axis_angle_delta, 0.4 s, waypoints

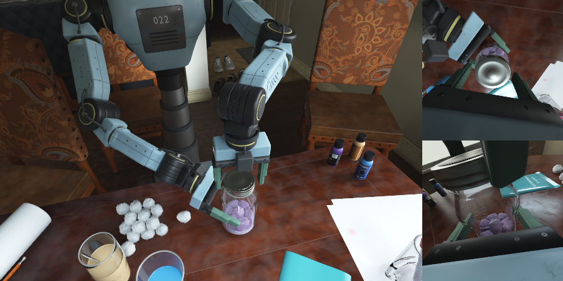R 587 107 71, 57 76 -31, 80 -60 0, 90. L 584 101 169, 0 0 -100, 13 99 0, 89. Camera 951 -29 614, -76 14 -64, 23 97 -5

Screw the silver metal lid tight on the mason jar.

right position: -0.1 0.0 0.0; rotation: -0.76 0.02 0.65 0.6; gripper: 11.0
left position: -0.1 0.0 1.0; rotation: 0.02 0.06 1.00 1.7; gripper: 9.2
